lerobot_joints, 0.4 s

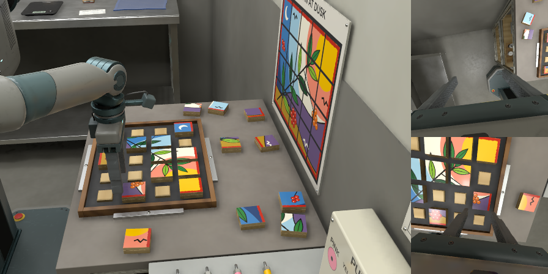R joints 105 72 -116 129 -93 78 -122, 442 -378 62, 0 1 -100, -2 -100 -1, 64. L joints 102 56 -73 108 -74 113 -124, 527 341 311, 0 0 -100, 0 -100 0, 128. Torso joints 671. Base. Camera 568 -1169 673, 8 84 -54, 100 -10 0
{"right_j1.pos": 104.6, "right_j2.pos": 71.6, "right_j3.pos": -115.5, "right_j4.pos": 128.9, "right_j5.pos": -93.5, "right_j6.pos": 77.6, "right_j7.pos": -122.1, "right_grip.pos": 50, "left_j1.pos": 101.8, "left_j2.pos": 56.2, "left_j3.pos": -72.6, "left_j4.pos": 108.0, "left_j5.pos": -74.3, "left_j6.pos": 113.3, "left_j7.pos": -123.8, "left_grip.pos": 100, "t1.pos": 670.6, "forward.pos": 0.0, "left.pos": 0.0, "turn_left.pos": 0.0}

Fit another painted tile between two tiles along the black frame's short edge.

{"right_j1.pos": 104.6, "right_j2.pos": 78.9, "right_j3.pos": -115.2, "right_j4.pos": 114.1, "right_j5.pos": -91.9, "right_j6.pos": 78.4, "right_j7.pos": -142.3, "right_grip.pos": 50, "left_j1.pos": 101.8, "left_j2.pos": 56.2, "left_j3.pos": -72.6, "left_j4.pos": 108.0, "left_j5.pos": -74.3, "left_j6.pos": 113.3, "left_j7.pos": -123.8, "left_grip.pos": 100, "t1.pos": 671.2, "forward.pos": 0.0, "left.pos": 0.0, "turn_left.pos": 0.0}
